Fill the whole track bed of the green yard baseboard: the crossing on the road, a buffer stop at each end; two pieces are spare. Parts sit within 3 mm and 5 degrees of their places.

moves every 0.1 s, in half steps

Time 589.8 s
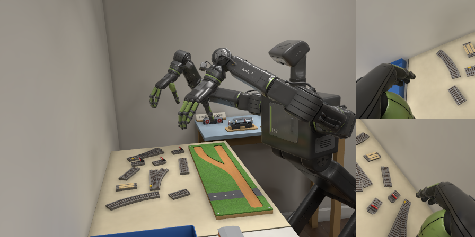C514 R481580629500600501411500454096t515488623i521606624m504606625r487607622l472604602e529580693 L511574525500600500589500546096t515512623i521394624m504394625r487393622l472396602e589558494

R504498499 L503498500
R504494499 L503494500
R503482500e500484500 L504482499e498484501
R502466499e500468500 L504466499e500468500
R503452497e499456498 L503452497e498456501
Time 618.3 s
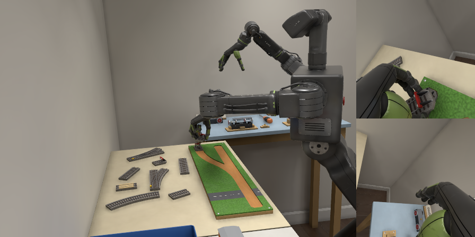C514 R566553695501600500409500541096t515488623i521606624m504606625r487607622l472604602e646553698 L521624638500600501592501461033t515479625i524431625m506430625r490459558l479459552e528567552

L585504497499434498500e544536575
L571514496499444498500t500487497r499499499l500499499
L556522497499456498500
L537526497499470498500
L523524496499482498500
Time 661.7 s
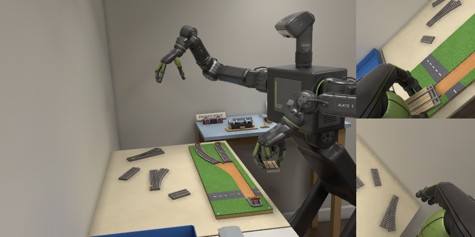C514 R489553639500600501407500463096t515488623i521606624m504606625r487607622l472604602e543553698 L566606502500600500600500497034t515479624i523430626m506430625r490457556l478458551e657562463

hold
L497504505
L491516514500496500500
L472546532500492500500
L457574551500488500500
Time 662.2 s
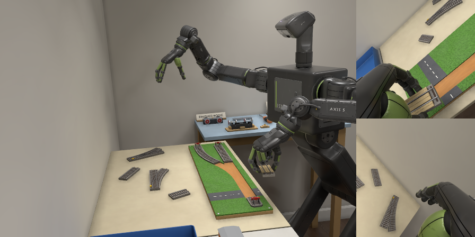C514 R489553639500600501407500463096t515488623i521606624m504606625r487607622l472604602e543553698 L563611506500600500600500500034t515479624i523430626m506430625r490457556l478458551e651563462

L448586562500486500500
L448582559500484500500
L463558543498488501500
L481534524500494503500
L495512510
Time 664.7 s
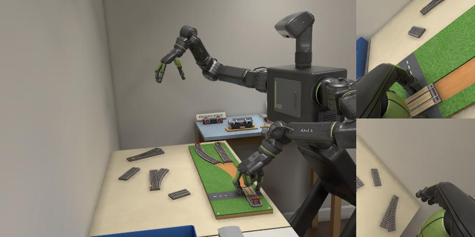C514 R489553639500600501407500463096t515488623i521606624m504606625r487607622l472604602e543553698 L552634516499600500599501512042t515482624i524425626m506425626r490458557l478458552e627572462

L508498501t500502500i500497500m500497500l500502503
L503500500t500502500r500501503l501502505
L497500500i500498499r500502503l500500503
Li500499500r500502503
Li499500500l500500502
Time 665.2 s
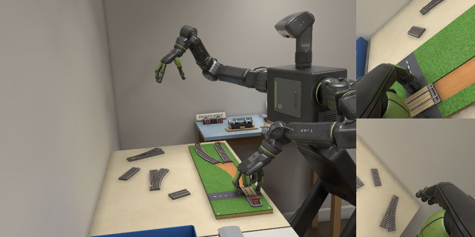C514 R489553639500600501407500463096t515488623i521606624m504606625r487607622l472604602e543553698 L552635516499600500599501512046t515484624i524422625m506422626r490461564l478460558e627572462

Li500501500r500500502
Li500501500
L500494500r500499501
L498476501500502500500r500499501l501501501
L491456502500506500500r500499501
L476450505500516500500
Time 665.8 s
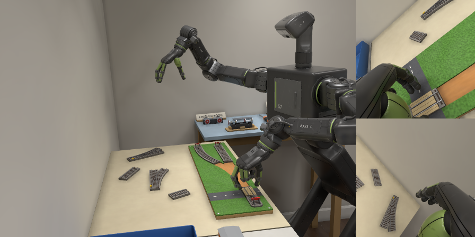C514 R489553639500600501407500463096t515488623i521606624m504606625r487607622l472604602e543553698 L550628517499600500600501509046t515484624i524423625m506422626r490460566l479461560e627570462

L454456508500526500500
L430474511500540500500
L410490515500552500500
L399498519500560500500
L394498518500562500500
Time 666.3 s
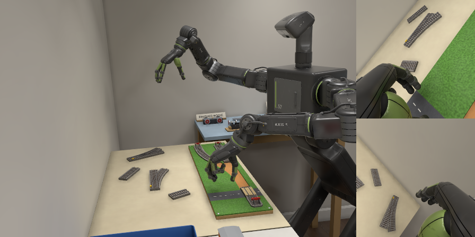C514 R489553639500600501407500463096t515488623i521606624m504606625r487607622l472604602e542553698 L528624521501600500594499465046t515484624i524423625m506422626r490460566l479461560e613566466

L393498517500562503500
L393498517500560503500
L403506516500556503500
L410518515500554503500
L421526513500548503500
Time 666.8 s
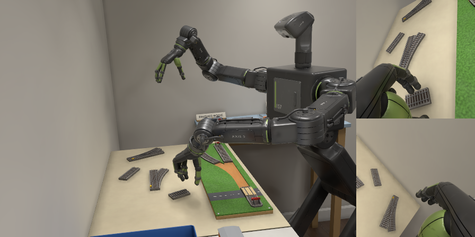C514 R489553639500600501407500463096t515488623i521606624m504606625r487607622l472604602e543553698 L500627526501600500563500422046t515484624i524423625m506422626r490460566l479461560e587572481

L437528510500538503500
L454526505500526503500
L474522501500516503500
L489514499498508501500
L497506497
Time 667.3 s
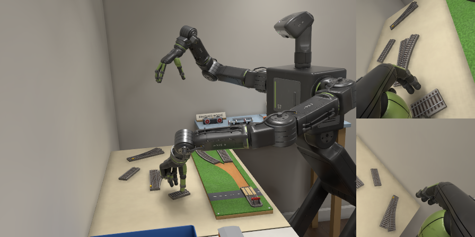C514 R489553639500600501407500463096t515488623i521606624m504606625r487607622l472604602e543553698 L491633527500600500547500412046t515484624i524423625m506422626r490460566l479461560e574577497

hold
hold
hold
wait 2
L505496496
hold
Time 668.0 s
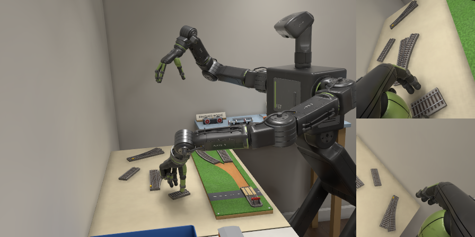C514 R489553639500600501407500463096t515488623i521606624m504606625r487607622l472604602e543553698 L491633527500600500548500412046t515484624i524423625m506422626r490460566l479461560e574577498

hold
hold
L507508502
L511518504500498500500e505506496
L510524502e504508499
L506520500e501508504
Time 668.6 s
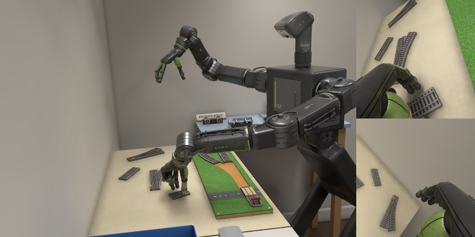C514 R489553639500600501407500463096t515488623i521606624m504606625r487607622l472604602e543553698 L492636527500600500548500413046t515484624i524423625m506422626r490460566l479461560e575578497

L504516499
L502510499t500495500i500505500m500505500
L502504499
L504502499t500495500i500505500m500505500
L506502498500502500500t500496500i500505500m500505500
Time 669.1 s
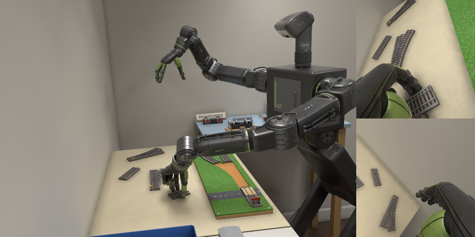C514 R489553639500600501407500463096t515488623i521606624m504606625r487607622l472604602e543553698 L492639527500600500548500413038t515480624i524428625m506427625r490460566l479461560e575580497

Lt500496500i500505500m500505500
Lt500501500i500501500m500505500
Lt500496499i500501499m500501499
L503502497500502500500t501491498i500503499m500503498r500500498l500500498
L505498496t501486498i499505499m500504499r500500497l501500497
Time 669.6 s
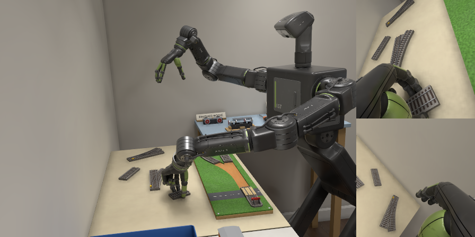C514 R489553639500600501407500463096t515488623i521606624m504606625r487607622l472604602e543553698 L492639527500600500547500412035t515479624i524429625m506429625r490460565l479461559e574580498

L507478499500498500500t500488498m500504499
L513454502500494500500i499506499m500505499r500500497l501499497
L528442502500484500500m500506498r500500497
L548446503500474500500l500500498
L566456506500464500500r500500497l500500498e565460425
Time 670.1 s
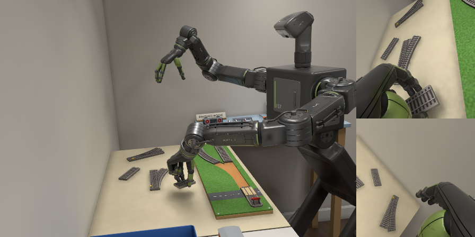C514 R489553639500600501407500463096t515488623i521606624m504606625r487607622l472604602e543553698 L499628528500600499560500420034t515478624i523429625m506429625r490460561l479460555e581574487

L580466510500456500500e570452428
L588478513502450499500t501489498r500499497l500499498e571456438
L591490516503448497500e564464452
Re499500498 L594498516503448497500e559486462
L599500517502444499500r500499498l500499498e559522467
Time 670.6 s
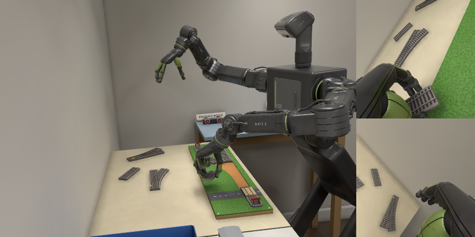C514 R489554639500600500407500463096t515488623i521606624m504606625r487607622l472604602e543553698 L523624531500600500589500455034t515478624i523429625m506429625r490459558l478459552e600564472

L604498516500440500500e550538478
L601500513500440500500e538532486
L590504512500444500500r499498499e517522496
L573520511502454499500e504520499
L555524508502466499500e498524504
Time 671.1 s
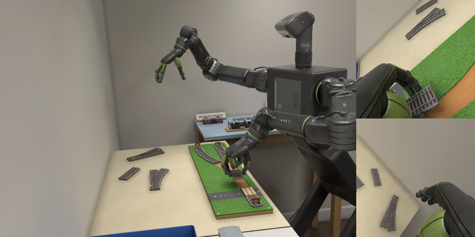C514 R489554639500600501407500463096t515488623i521606624m504606625r487607622l472604602e543553698 L546627535499600501600501503034t515478624i523429625m506429625r490457556l478458551e609572468

L535524504499480498500e495524507
L520518501499490498500e495512504
L510510502e495508504
Le497504503
L503500500
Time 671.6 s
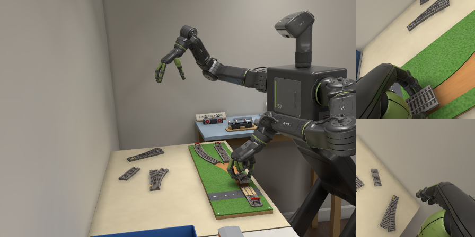C514 R489553639500600501407500463096t515488623i521606624m504606625r487607622l472604602e543553698 L549630535500600500600500510034t515478624i523429625m506429625r490457556l478458551e608576468

hold
L502500499500498500500
L500504497500496500500
L500510500500494500500
L500514500
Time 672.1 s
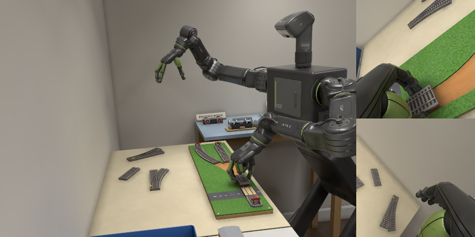C514 R489553639500600501407500463096t515488623i521606624m504606625r487607622l472604602e543553698 L549632535500600500599500513034t515478624i523429625m506429625r490457556l478458551e608577469

L502514499
L503512497
L503506497
L503502497
L502500496t501492499i500504499m500504499
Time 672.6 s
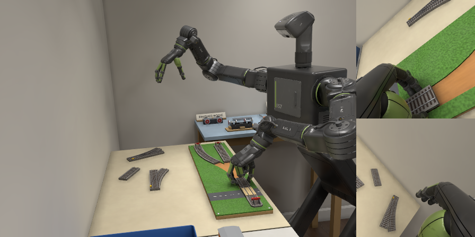C514 R489553639500600501407500463096t515488623i521606624m504606625r487607622l472604602e543553698 L549635535500600500599500513034t515478624i524429625m506429625r490457556l478458551e608579469

L502498496t500498500i500501500m500501500
L503498497t500501500i500498500m500499500
Lt500503500i500497500m500497500
hold
L507498499t500501500
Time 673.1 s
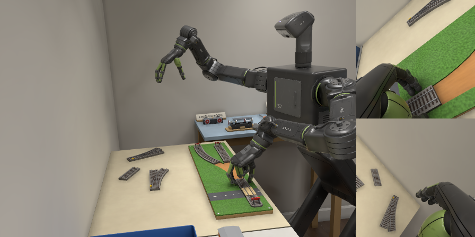C514 R489553639500600501407500463096t515488623i521606624m504606625r487607622l472604602e543553698 L549635534500600500599500513040t515481624i524427625m507426625r490457556l478458551e608579469

L511498501
L511498501i500499500r500501502l500501501
Lt500502500i500497500m500497500
L502500499i500497500m500497500l500501501
L499500498t500502500r500500502l501500501
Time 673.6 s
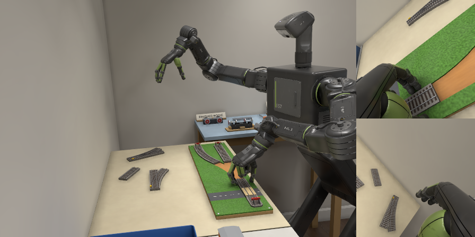C514 R489553639500600501407500463096t515488623i521606624m504606625r487607622l472604602e543553698 L550635535500600500599500513044t515483625i524423625m507424625r490458557l478460552e609579469

L499498498l501500502
Lr500500502
Lr500500502
Ll500500502
Lr500501501
Rr500498500
Ri501500500m501500500r500475500l501490505 Lr500501501
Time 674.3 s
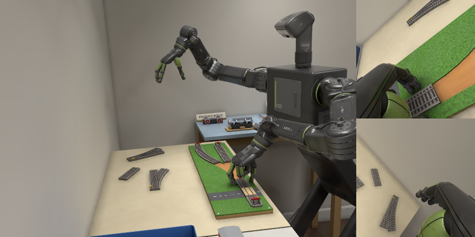C514 R489553639500600501407500463096t515488623i521606624m504606625r487606622l472604602e543553698 L550635534500600500599500513045t515483625i524423625m507423625r490459561l478460555e609579469

Ri502500500m502500500r501445484l504460505 Lr500501503l500500502
Rr502440459l507438484 Lr500501503
Ri502500500r502461446l506447457 Lr500501503
Rr502486464l503475456 Lr500500502l501500501
Rr501498487l500497472 Lr500500502
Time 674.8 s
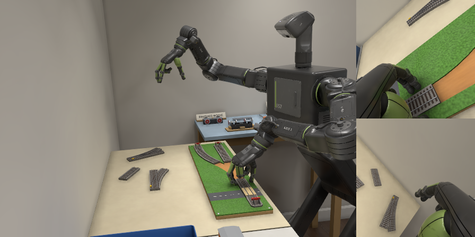C514 R489553639500600501407500463096t515488623i524605624m506606625r490540571l479538570e543553698 L550635534500600500599500513045t515483625i524423625m507422625r490460564l478460557e609579469

Rr500500498l500500493 Ll501500501
Rt500506501i500491501m500493500r500501496l500501496 L502494499
R502502499500502500500t500512501i500485501m500488500 L500474494l500501501
R499508498498506501500t500513501i500486500m500488500 L495452486501498502500
R490524498498512501500t500513500i500489500m500488500 L487446466500494500500e515462487
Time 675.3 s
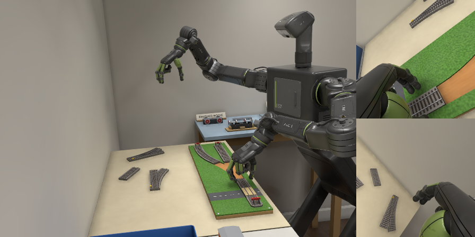C514 R489555639500600500406500465080t515498624i524591625m506596625r490540566l478539560e543554698 L549630533500600500599500514045t515483625i524423625m507422625r490460566l478460559e610576468

R480542496500520500500t500506500i500495500m500489500 L480448446500488500500l500501501e525458483
R469564492500530500500t500506500i500496500m500495500 L473452420500482500500
R461580489500538500500t500502500i500499500m501500500 L474456403500478500500
R457594490500544500500t500510500i500496500m500498500r500500499l501500499 L483460395500476500500l501500500
R452602491500548500500t500501500i500499500m500499500r500500499l501500500 L494462396500474500500
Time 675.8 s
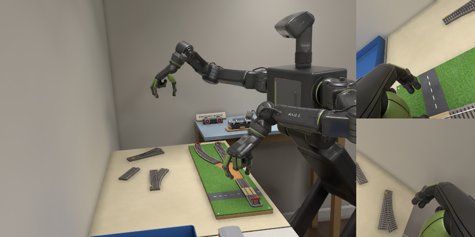C514 R479574637500600500400500494064t515508624i524585625m506588625r490540566l478539560e541559697 L543617512500600501595500530045t515483625i524423625m507422625r490460566l478461559e621567463

R451604490500548500500t500508500i500495500m500494500r500500499l501500499 L510462401498474501500
R451602490501548502500t500498500i500501500m500499500r500500501l500499500 L525460410498474501500
R452602491501548502500 L542448418500474500500e564478492
R452602491500548500500 L559438425499472498500e575474495
R452602491498548501500 L574434433500472500500
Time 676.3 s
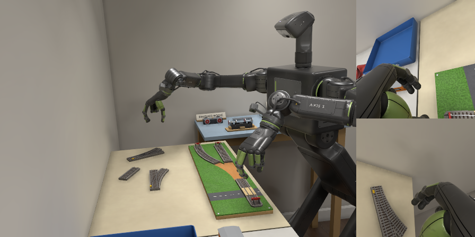C514 R466602635501600500407501538060t515510624i524584625m506585625r490540566l479539559e533567687 L551604488500600500585500553045t515483625i524423625m507422625r490460566l479461559e639562461

R452604491501548502500 L588434442500474500500
R455596491501544502500 L595438454499476498500
R459586493500540500500 L598444463499478498500
R466564495498532501500 L585456473499482498500
R476544497500524503500 L566466485499488498500
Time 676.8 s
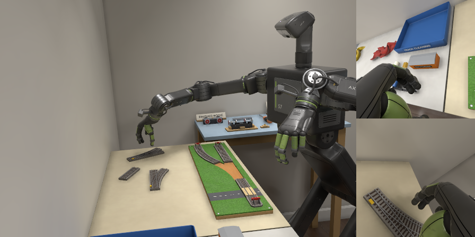C514 R454627632500600500428500570061t515509624i524585625m506585625r490540567l479539559e526577671 L575589475499600500571500570045t515483625i524423625m507422625r490460566l479461559e662561465

R487528498501514502500 L544478493500492500500
R493518498500508500500 L524488497
R497508500 L510494499
L504498502500500497500
hold
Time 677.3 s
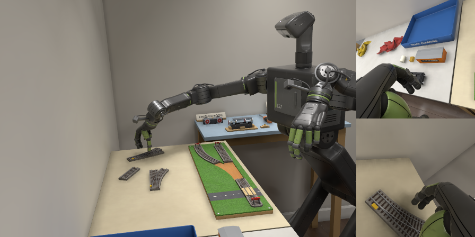C514 R452632632500600500434500575061t515509624i524585625m506585625r490540567l479539559e525579666 L582587474500600500569500573045t515483625i524423625m507422625r490460566l479461559e668562466

L501498502
hold
hold
R503496503 L500498503
hold
L501498504
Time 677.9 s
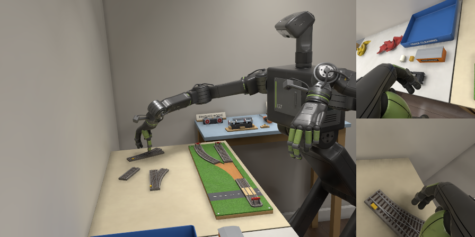C514 R452632632500600500434500575061t515509624i524585625m506585625r490540567l479539559e525578667 L581587474500600500569500573045t515483625i524423625m507422625r490460566l479461559e667562466

hold
hold
R501500502
R501512504500496500500
R501526507500494500500
R501534507500496500500
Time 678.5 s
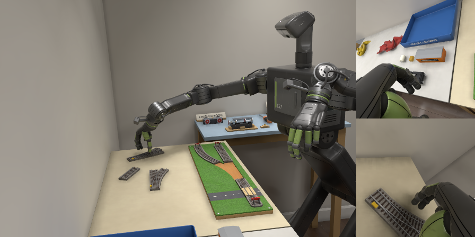C514 R452634633500600500432500573061t515509624i524585625m506585625r490540567l479539559e525580667 L581587474500600500569500573045t515483625i524423625m507422625r490460566l479461559e667561466

R500534503
R500528500
R503518500
R503508500
hold
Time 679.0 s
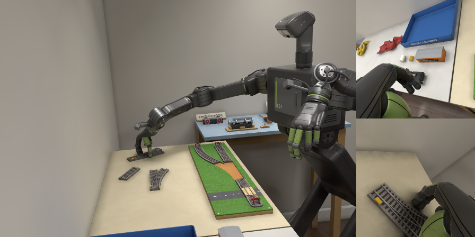C514 R452640633499600500432499573061t515509624i524585625m506585625r490540567l479539559e525582667 L582587474500600500569500573045t515483625i524423625m507422625r490460566l479461559e667561466

Rt500499500
hold
Rm501500501
R504504502
R504502502t500505500i500495500m501495501
R501502502m500495500
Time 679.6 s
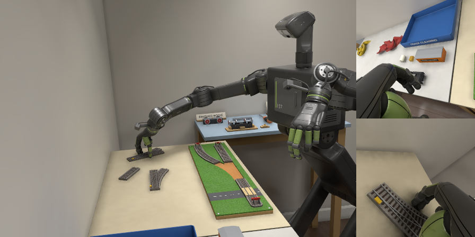C514 R452640633500600501432499573058t515511624i524582625m507585625r490540567l479539559e525582667 L581587474500600500569500573045t515483625i524423625m507422625r490460566l479461559e667561466

Ri500495500
Rt500504500i500495500m500495500
Rt500504500i500495500m500495500
R503502500500502500500t500504500i500495500m500495500
Rt500499500i500499500m500495500
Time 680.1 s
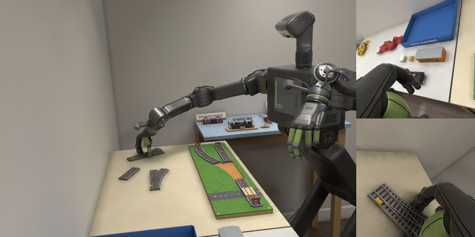C514 R451640633499600501432499573048t514515624i524578626m506578625r490540567l479539559e525582666 L581587474500600500569500573045t515483625i524423625m507422625r490460566l479461559e667561466

R503502503m500495500
R503498503t501503500i500498500m500499500r500500499
R507478499t501509499i500496499m500498499r500500498l500501499
R512456495500498500500t501514498i499494499m500497499r500500497l501500497
R524442485498492501500m500496499r500500497l501501497
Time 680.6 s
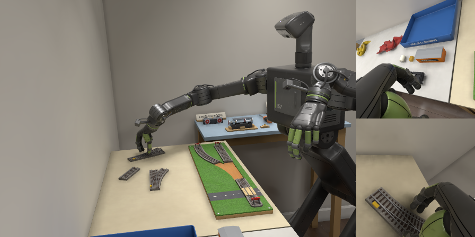C514 R453634632500600501431499573036t515523623i523573625m507575624r490540564l479539558e525580668 L581587474500600500569500573045t515483625i524423625m507422625r490460566l479461559e667561466

R543446473499486498500t500508499i499495500m500494500r500500497
R561454460500480500500t499499502i501498501m500497501r500500502l500500503
R545474469500484500500t499499502i501498501m500497501
Rt500500501i501497500m500496500
Rt500504500i500495500m500495500
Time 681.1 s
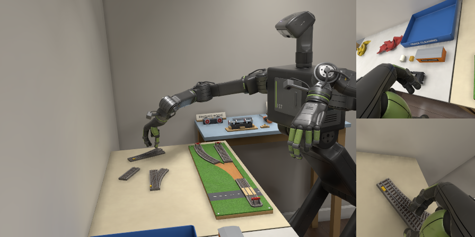C514 R462627625500600500424500564028t515526624i524568625m507568625r490540566l479539560e527577672 L582587474500600500569500573045t515483625i524423625m507422625r490460566l479461559e667561466

R501498502500500500500t500505500i500495500m500495500
Ri500496500m500496500
Rt500504500i500495500m500495500
Rt500504500i500495500m500495500
Rt500504500i500495500m500495500
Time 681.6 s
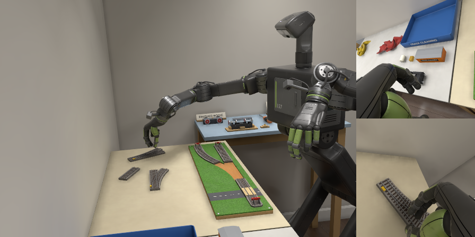C514 R462627625499600500424499564014t515532624i524561625m507561625r490540566l479539560e527577673 L582587475500600500569500573045t515483625i524423625m507422625r490460566l479461559e667561466

Rt500504500i500495500m500495500
Rt500504500i500495500m500495500
Rt500505500i500495500m500495500
Rt500505500i500494500m500495500
R500498503t500491500i500508500m500510500
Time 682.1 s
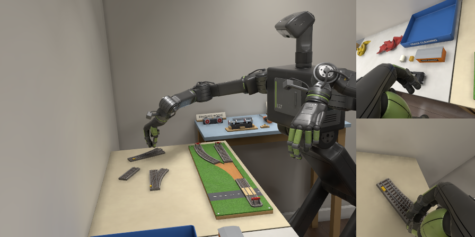C514 R462627625499600500424499564000t515539625i524553626m507554625r490540566l479539560e527577673 L581587474500600500569500573045t515483625i524423625m507422625r490460566l479461559e667561466

R497494505t500478500i500525500m500523500
R491492511499504498500t500471500i501529500m500529500
R482498519499508498500i499522500m500521500
R470510523500512500500
R464522526500512500500
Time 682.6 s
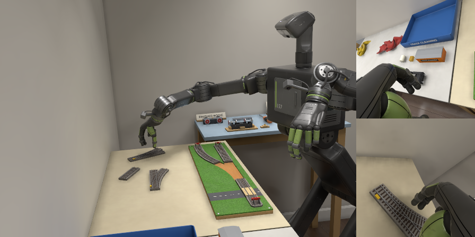C514 R457628629500600500428500569060t515509625i524584626m507584625r490540566l479539560e526577671 L581587475500600500569500573045t515483625i524423625m507422625r490460566l479461559e667561466

R469528525500512500500
R480524517
R489516509500504503500
R497508505
R501502502500502500500
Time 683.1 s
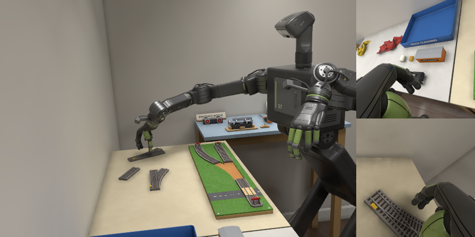C514 R453633632500600500432500573061t515508625i523584626m507585625r490540566l479539560e525579668 L581587475500600500569500573045t515483625i524423625m507422625r490460566l479461559e667561466

R501498502
hold
R501502502
R503516500500498500500
R503528500500496500500
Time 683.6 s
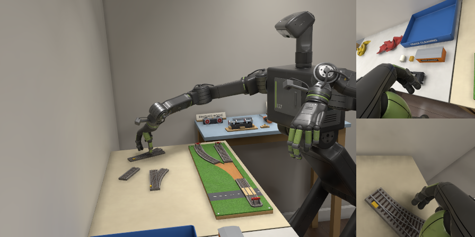C514 R453635632500600500431500573061t515508625i523584626m507585625r490540566l479539560e525579668 L581587474500600500569500573045t515483625i524423625m507422625r490460566l479461559e667561466

R501528502
R501522502
R503516500
R503510500
R501506502i500501499
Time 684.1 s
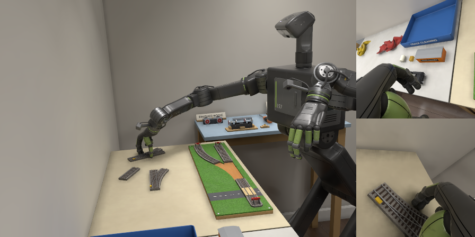C514 R453640632500600500431500572061t515508625i523584626m507585625r490540566l479539560e526581668 L582587474500600500569500573045t515483625i524423625m507422625r490460566l479461559e667561466

hold
hold
R501500502
R503496500t500505500i500494501m500495501
hold
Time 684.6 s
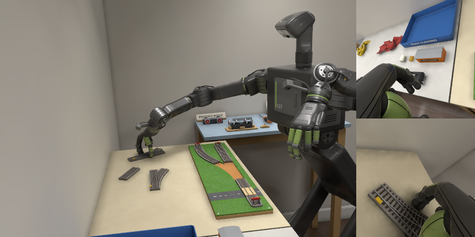C514 R453640632500600500431500572057t515510625i523582626m507583625r490540566l479539560e526581667 L581587474500600500569500573045t515483625i524423625m507422625r490460566l479461559e667561466

Ri500495500m500495500
R503498503500502500500t500504500i500495500m500495500
Rt500504500i500495500m500494500
Rt500504500i500495500m500495500
Rt500499500i500500499m500498500
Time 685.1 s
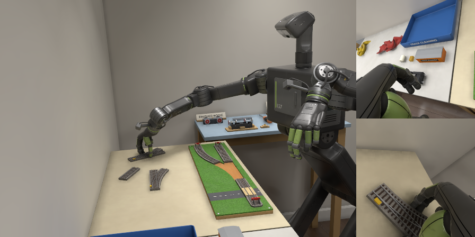C514 R453640632500600500431500573048t515514625i523576626m507576626r490540566l479539560e526581667 L581587475500600500569500573045t515483625i524423625m507422625r490460566l479461559e667561466

R500498500500502500500t500504499i500498499m500499499l500500499
Rt500509499i500496499m500497499r500500498l500500498
Rt501513499i500494500m500495499r500500497l501500497
Rt501512499
Rt501512499i499493500m499493499r500500497l501501497
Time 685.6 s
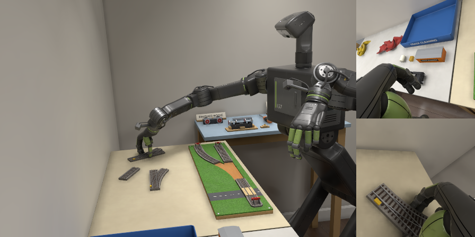C514 R453640632500600500432500573046t515515624i524576626m507576625r490540563l479539557e525581667 L581587474500600500569500573045t515483625i524423625m507422625r490460566l479461559e667561466

Ri499493499r500500497
R504494502l500500498
R507474499t501513498m500494498r500500497l500500498
R509452495498496501500
R524444485498490501500r500501497l500501498
